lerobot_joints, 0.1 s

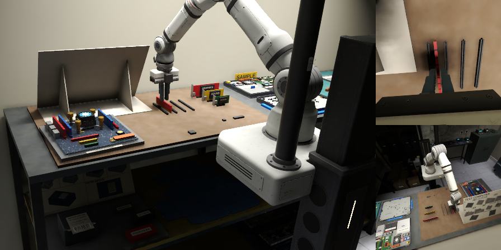R joints -14 46 90 -2 44 14, 643 137 909, 1 -3 -100, 2 -100 3, 12. Torso joints 554. Base. Camera -696 832 1430, 78 -48 -39, -50 -86 6
{"j1.pos": -13.8, "j2.pos": 46.3, "j3.pos": 89.9, "j4.pos": -2.3, "j5.pos": 43.8, "j6.pos": 14.1, "grip.pos": 11, "t1.pos": 554.1, "forward.pos": 0.0, "left.pos": 0.0, "turn_left.pos": 0.0}

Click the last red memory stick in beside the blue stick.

{"j1.pos": -14.0, "j2.pos": 47.3, "j3.pos": 90.0, "j4.pos": -3.1, "j5.pos": 42.8, "j6.pos": 14.9, "grip.pos": 11, "t1.pos": 554.1, "forward.pos": 0.0, "left.pos": 0.0, "turn_left.pos": 0.0}
